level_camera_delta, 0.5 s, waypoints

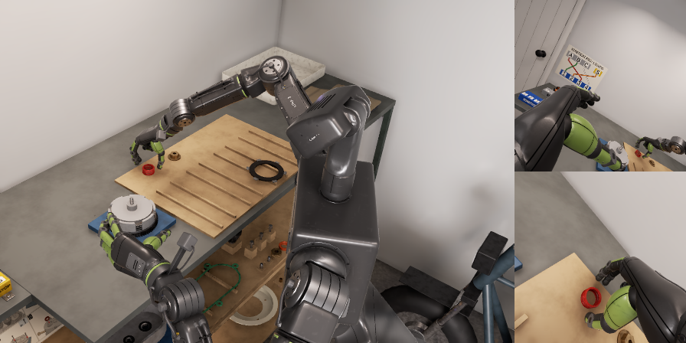R -243 1060 1492, 1 100 0, -95 1 31, 57, tips 15 11 124, 24 83 125, 7 83 125, -10 40 66, -21 39 60. L -171 803 905, -5 24 97, 97 23 -1, 96, tips 15 12 123, 21 -106 124, 4 -106 125, -13 -107 122, -28 -104 102. Base. Camera 1107, 5 58 81, 100 -9 0

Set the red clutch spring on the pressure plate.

R499520500500500500501t500500500i500500500m500500500r500500500l499500499 L500500500500500500500 B500500500
